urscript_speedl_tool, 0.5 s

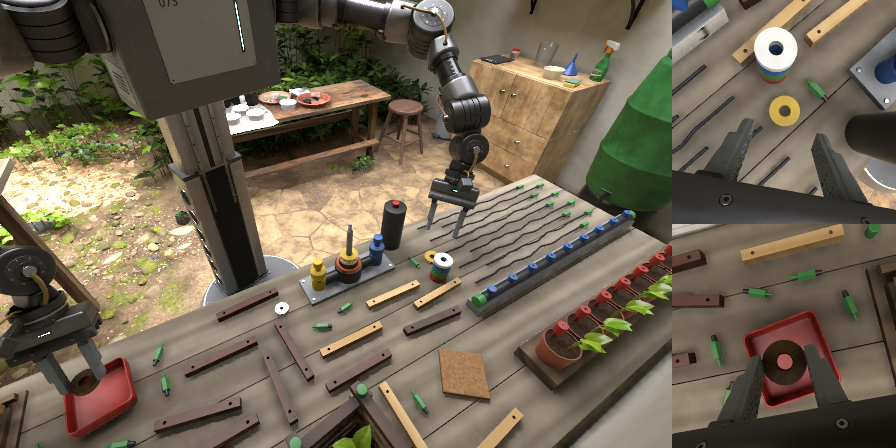R -428 541 214, 20 91 -37, -88 0 -47, 40. L 277 543 588, -19 91 -38, -90 0 44, 57. Camera 627, 0 67 74, 100 0 0

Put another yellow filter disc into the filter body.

speedl(in_tool([-0.037, 0.006, 0.093, 0.00, 0.00, 0.00]), a=5) # right
rq_move(175) # right
speedl(in_tool([-0.002, 0.003, 0.118, 0.00, 0.00, 0.00]), a=5) # left
rq_move(122) # left
